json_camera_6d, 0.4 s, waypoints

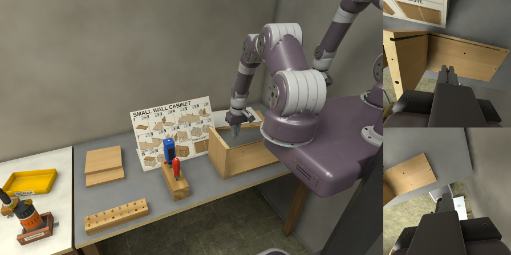R 549 -124 1102, 2 82 57, 98 -12 15, 0. L 209 31 1159, 0 83 56, 92 -22 31, 6. Base. Camera 1659, -2 -82 -57
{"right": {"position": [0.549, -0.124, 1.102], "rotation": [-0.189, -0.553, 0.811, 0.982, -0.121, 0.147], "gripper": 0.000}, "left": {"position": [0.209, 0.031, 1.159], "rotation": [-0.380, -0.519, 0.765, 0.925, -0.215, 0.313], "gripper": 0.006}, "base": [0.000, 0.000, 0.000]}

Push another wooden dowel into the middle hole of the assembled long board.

{"right": {"position": [0.550, -0.124, 1.102], "rotation": [-0.189, -0.552, 0.812, 0.982, -0.121, 0.147], "gripper": 0.000}, "left": {"position": [0.263, 0.074, 1.237], "rotation": [-0.380, -0.528, 0.760, 0.925, -0.223, 0.307], "gripper": 0.000}, "base": [0.000, 0.000, 0.000]}
